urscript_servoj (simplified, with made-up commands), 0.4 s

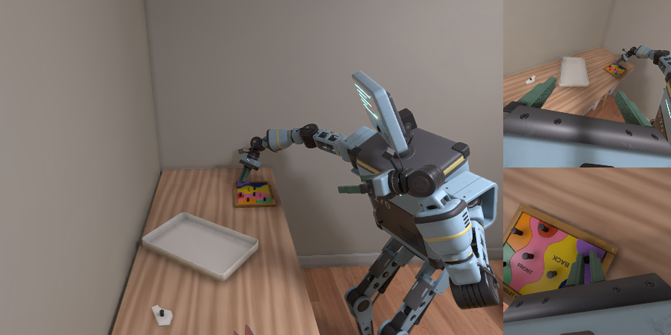R joints 91 88 -92 44 -34 59 -81, 385 -786 50, 52 16 -84, 30 -96 1, 11. L joints 99 45 -19 115 -75 79 -3, 455 161 473, 33 -87 -38, -94 -34 -5, 110. Torso joints 390. Base. Camera 1158 941 980, -39 -82 -41, -90 43 1
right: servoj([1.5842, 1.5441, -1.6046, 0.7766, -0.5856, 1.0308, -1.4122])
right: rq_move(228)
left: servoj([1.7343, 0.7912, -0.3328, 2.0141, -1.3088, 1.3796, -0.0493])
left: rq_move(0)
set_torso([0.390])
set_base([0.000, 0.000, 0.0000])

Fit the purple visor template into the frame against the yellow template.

right: servoj([1.5768, 1.5361, -1.6081, 0.7639, -0.5750, 1.0296, -1.4208])
right: rq_move(255)
